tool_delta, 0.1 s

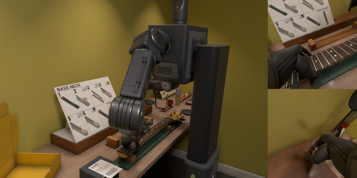R 9 486 1630, -26 97 4, 13 -1 99, 6, tips 13 25 104, 14 50 105, 6 38 53, -8 34 48, -18 34 43. L 5 520 941, 25 90 37, 84 -1 -55, 34, tips 12 -8 104, 12 -71 105, 5 -38 53, -8 -36 47, -18 -35 43. Base. Camera 525, 1 24 97, 100 -3 0

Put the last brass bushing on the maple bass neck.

R448462476501500498494t501511497i502488496m500500500r500500500l500500500 L500500499500500500485t502486499i501514499m500500500r500500500l500500500 B500500500
